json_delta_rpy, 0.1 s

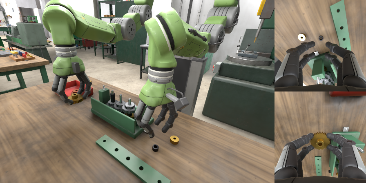R 621 -129 936, 0 0 -100, -100 1 0, 33, tips 19 -24 146, 18 25 146, -18 26 146, -18 -26 146. L 550 170 913, -1 0 -100, 91 -42 -1, 27, tips 18 22 146, 18 -22 146, -18 -22 146, -18 21 146. Base. Camera 832 311 1176, -72 -54 -44, -61 79 3

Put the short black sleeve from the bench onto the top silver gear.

{"right": {"position": {"x": -14.3, "y": 16.0, "z": 9.7}, "grip": 0.15}, "left": {"position": {"x": -0.2, "y": -0.2, "z": -6.3}, "rotation": {"roll": -0.4, "pitch": 0.2, "yaw": -2.4}}}
